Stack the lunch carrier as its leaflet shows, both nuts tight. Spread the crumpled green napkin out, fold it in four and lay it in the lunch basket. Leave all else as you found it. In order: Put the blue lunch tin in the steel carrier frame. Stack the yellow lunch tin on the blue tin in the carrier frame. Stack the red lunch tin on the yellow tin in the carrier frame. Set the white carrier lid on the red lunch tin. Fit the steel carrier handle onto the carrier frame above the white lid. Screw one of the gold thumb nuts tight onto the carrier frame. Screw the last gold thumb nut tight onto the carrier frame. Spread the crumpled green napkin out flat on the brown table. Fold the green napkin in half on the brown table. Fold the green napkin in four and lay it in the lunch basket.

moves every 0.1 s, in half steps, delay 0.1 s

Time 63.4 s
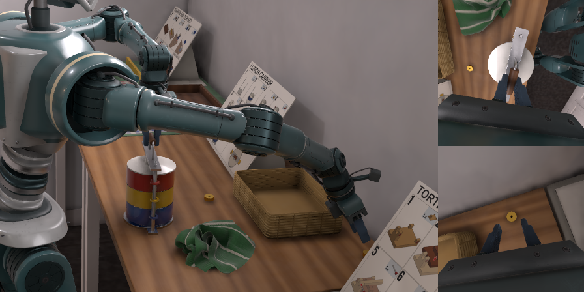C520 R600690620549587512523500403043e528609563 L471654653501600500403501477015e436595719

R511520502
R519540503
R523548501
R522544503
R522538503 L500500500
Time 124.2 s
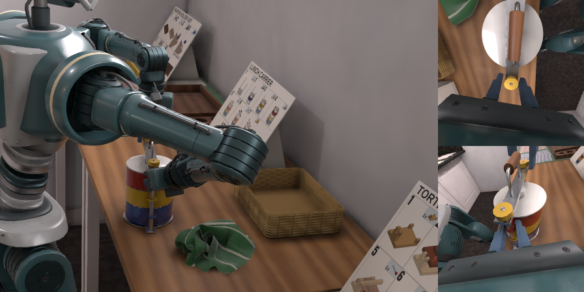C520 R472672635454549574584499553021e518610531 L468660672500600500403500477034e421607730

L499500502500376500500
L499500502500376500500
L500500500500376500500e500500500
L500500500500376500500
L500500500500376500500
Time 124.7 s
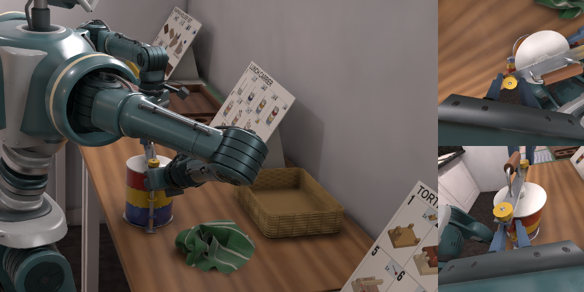C520 R472672635454549574585499553021e518610531 L468660672500600500478500403034e421608730

L500500500500376500500
L500500500500374500500
L500500500501376498500e499500502
L499500502501376498500
L499500502500376500500
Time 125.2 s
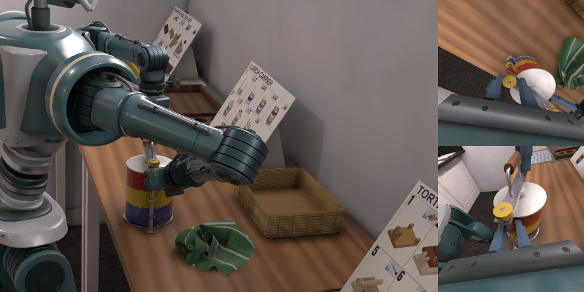C520 R472672635454549574584499553021e518610531 L468660672500600500577500436034e421609730

L500500500500376500500
L500500500500376500500e500502500
L500500500500402500480
L499500502500448500500
hold
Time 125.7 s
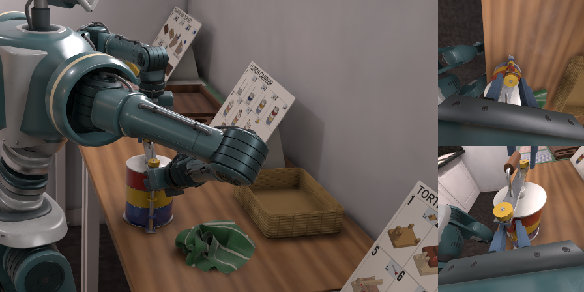C520 R472672635454549574585499553021e518610531 L468660672500600500596501528029e421610730

hold
hold
hold
L500500500500526500500
L500500500500574500500
L500500500500610500500
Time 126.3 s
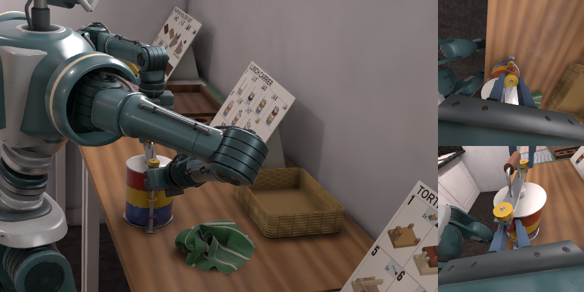C520 R472672635454549574585499553021e518610531 L468660672499600500598501518027e421610730

L502500501500622500500
L502500501500624500500e499492502
L504500501499624502500
L504500501499624502500
L504500498497624501500
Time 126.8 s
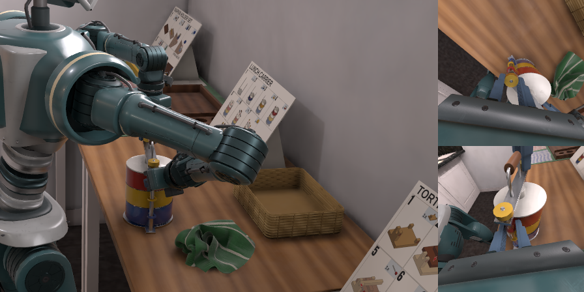C520 R472672635454549574585499553021e518610531 L467660672499600500562501421027e421609730

L504500498498626499500e499492502
L505500496498626499500
L503500495497626501500
L503500492497626501500
L503500492497626501500
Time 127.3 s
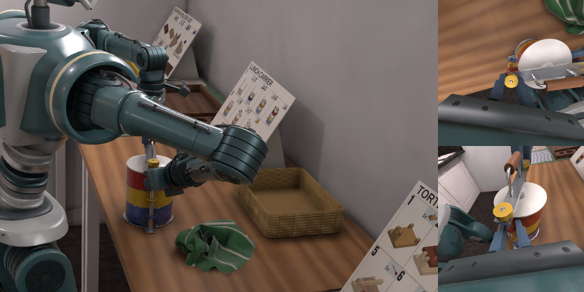C520 R472672635454549574585500553021e518610531 L467660673499600501458500409025e421608730

L503500492497626501500e502492501
L501500491497626501500e503492499
L501500491496626502500e504496498
L501500491496628502500e505498496
L501500491496626502500e505500496
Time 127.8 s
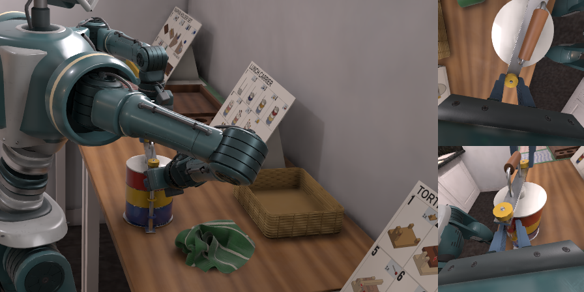C520 R472672635454549574584500553021e518610531 L468660673500600501400500498025e421606730

L499500490496626502500e504496498
L501500491496624502500
L501500491497626501500
L500500493497626501500
L500500493497628501500
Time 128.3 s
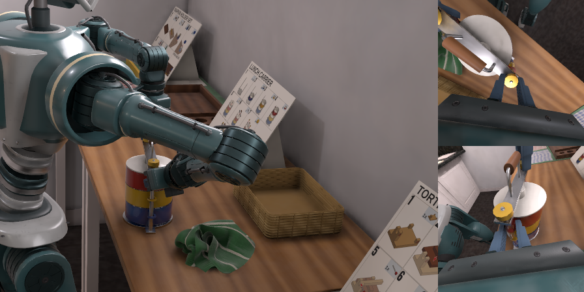C520 R472672635454549573584500554021e518610531 L468660673500600501453499588025e421606730

L499500494499628502500
L499500494498626503500e503492499
L499500494498626503500
L501500496499598502500
L499500497497552501500
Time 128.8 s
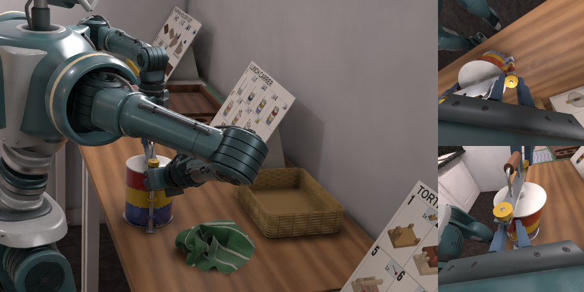C520 R472672635454549574584499554021e518610531 L468660672500600501557499582025e421605730

hold
hold
hold
L499500497499500502510
L499500497499500502509
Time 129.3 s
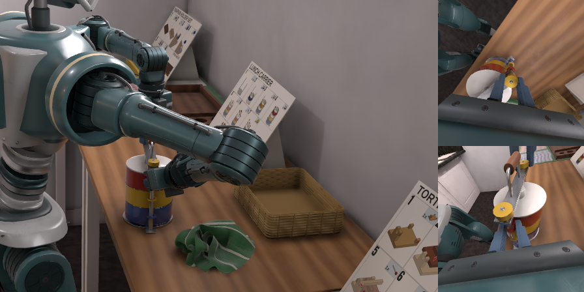C520 R472672635454549574584499554021e518610531 L468660672500600501568500573026e421605730

hold
hold
L500500500500472500500
L500498500501426498500
L502498501501392498500
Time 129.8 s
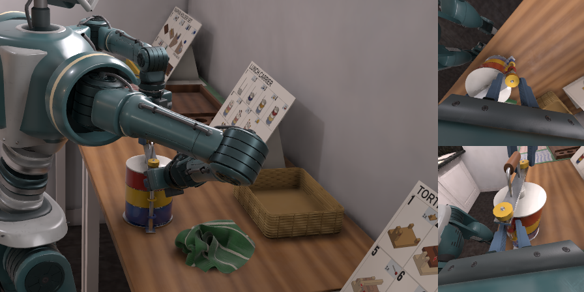C520 R472672635454549574584500554021e518610531 L468660671499600501549500587034e422605730

L499500502500378500500e500498500
Re504496508 L499502502500376500500
L499500502501376498500
L500500500501376498500
L500502500500376500500
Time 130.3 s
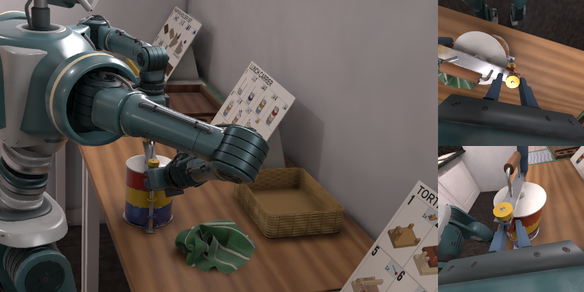C520 R472672635454549574584499554021e518609531 L468660672500600500445500583034e421605730

L500500500500376500500
L500500500501376498500
L500500500501374498500
L500500500500374500500e500502500
L499500502500376500500
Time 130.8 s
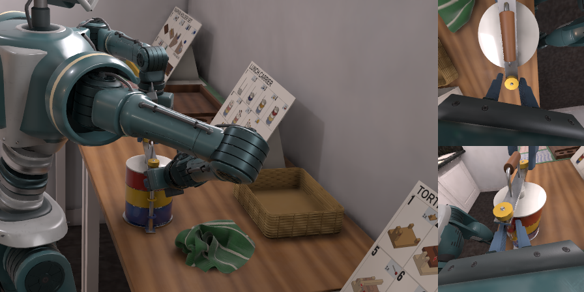C520 R472672635454549574584499554021e518609531 L468660671500600500401500488034e421607730

L499500502500376500500
L500500500500376500500
L502500501500376500500e500498500
L500500500503376499500
L499500502503374499500
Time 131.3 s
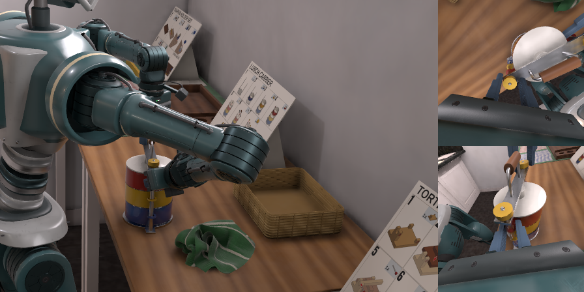C520 R472672635454549574584500554021e518609531 L468660672500600500467500406034e421607730

L500500500500376500500
L499500502498378499500
L499500502500376500500e500500500
L500500500500376500500
L500500500501376498500
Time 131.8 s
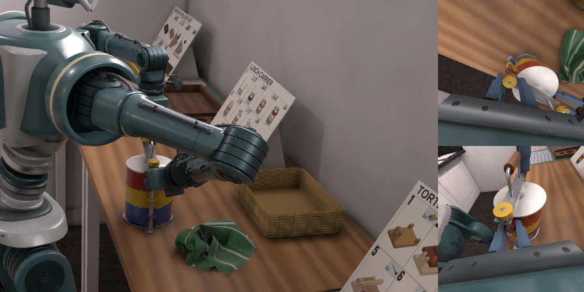C520 R472672635454549574584499554021e518609531 L468660672499600500569500428034e421608730

L500500500501374498500
L500500500500374500500
L500500500500376500500
L499500502500402500480e501498498
L499500502500448500500
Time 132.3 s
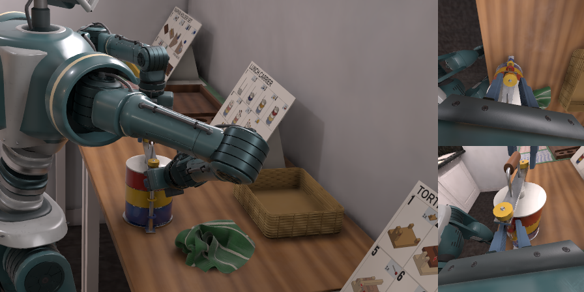C520 R472672635454549574584499554021e518609531 L468660672499600500597501523034e421610730

hold
L502500501
hold
hold
L502500501501528498500
L502500501500574500500
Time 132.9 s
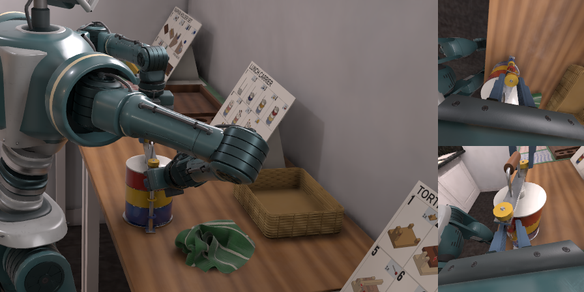C520 R472672635454549574584499554021e518609531 L468660672499600500597501524027e421610730

L502500501500610500500
L503500502498624499500
L503500502498626499500e500490500
L504500501498628499500
L504500498500628500500
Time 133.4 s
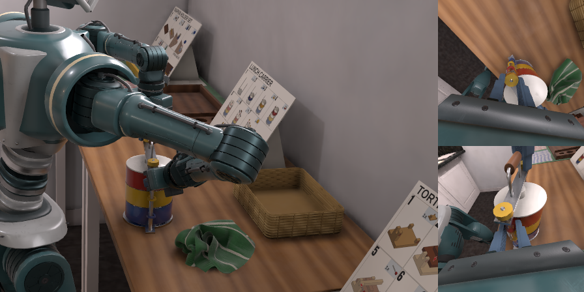C520 R472672635454549574585499553021e518610531 L467660672499600500571501429025e421608730

L504500498500628500500
L505500496497626501500
L503500495497626501500e500492500
L504500493497626501500
L504500491497628501500
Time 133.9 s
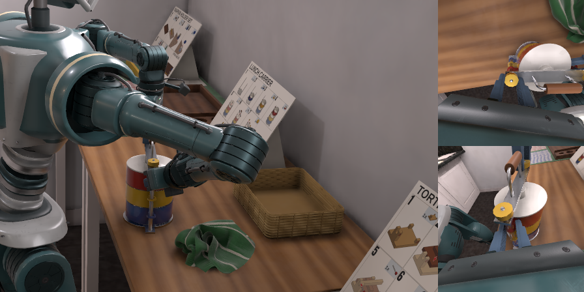C520 R472672635454549574585500553021e518609531 L467660673499600501468501405025e421607730

L502502489497628501500
L502502489497626501500
L503502488496626502500
R497502501 L503500488496630502500e507494497
L502500487496630502500e502494501
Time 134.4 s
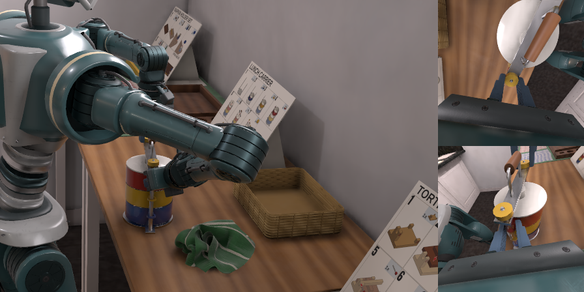C520 R472672635454550573584500554021e518609531 L468660673499600502401500486025e421606730

L502500487494628501500e504494498
L501500488496628502500
L502500489496628502500
L502500489496628502500
L501500491496626502500
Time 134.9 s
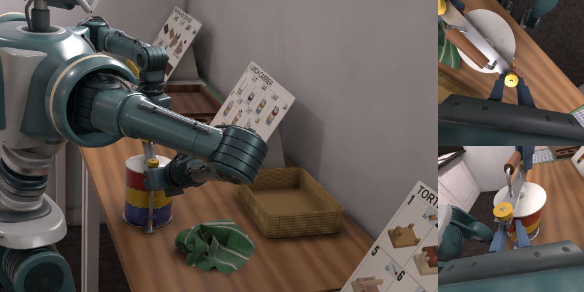C520 R472672635453550573584500554020e518610531 L468660673500600501443499582025e421606730

L500500493496628502500e500496500
L500500493496628502500
L499500494497626501500
L499500497497626501500
L499500497497602501500
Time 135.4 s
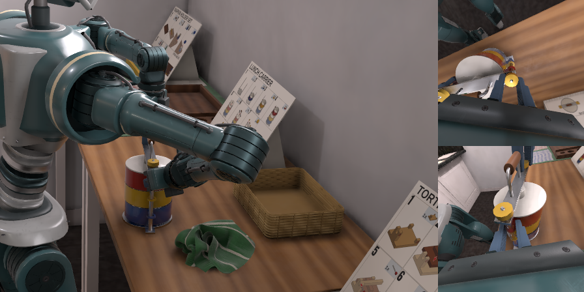C520 R472672635453549573584500554020e518609531 L468660672500600501549499587025e421605730

L500500500499552502500
hold
hold
L500500500499500502510
L500500500499500502509
